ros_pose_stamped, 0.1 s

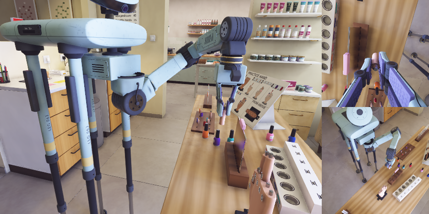R 600 5 242, 0 1 -100, -95 -32 0, 13. Base. Camera 655 -613 451, -40 86 -33, 90 43 2
pose: {position: {x: 0.5998, y: 0.0048, z: 0.2420}, orientation: {x: -0.814, y: 0.581, z: 0.004, w: 0.002}}
gripper: {position: 0.0135}
base: {forward: 0.0000, left: 0.0000, turn_left: 0.000}

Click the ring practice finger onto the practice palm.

pose: {position: {x: 0.6144, y: -0.0481, z: 0.2511}, orientation: {x: -0.821, y: 0.571, z: -0.001, w: -0.001}}
gripper: {position: 0.0000}
